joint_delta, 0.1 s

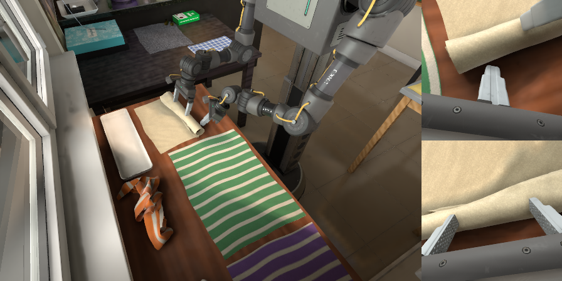R joints 0 3 -6 104 -14 -84 18, 475 -220 856, 34 2 -94, 4 -100 0, 110. L joints 25 5 -83 85 13 -61 45, 424 -96 825, 53 -31 -79, -50 -86 0, 0. Torso joints 901. Camera 783 602 1606, -32 -57 -76, -86 51 -1

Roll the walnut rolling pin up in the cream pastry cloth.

R516501497483502502501500 L501498511493489505500501
